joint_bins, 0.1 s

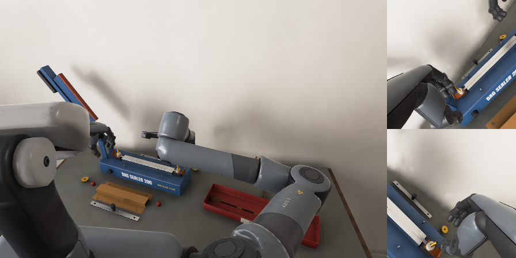R joints 66 55 -58 126 46 -96 84, 552 -71 139, 4 -1 -100, 99 -12 4, 37, tips 17 20 123, 26 74 124, 6 74 124, -13 40 67. L joints 33 72 -21 128 65 -74 30, 553 213 149, 6 3 -100, -91 41 -5, 37, tips 16 -20 123, 26 -73 125, 6 -74 125, -13 -40 66. Torso joints 530. Camera -93 -185 673, 83 9 -55, 10 -99 -2

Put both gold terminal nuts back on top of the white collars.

125 133 131 124 132 143 108 100 128 128 128 128 128 128 128 128 128 128 128 128 105 137 151 131 144 136 110 100 128 128 128 128 128 128 128 128 128 128 128 128 128
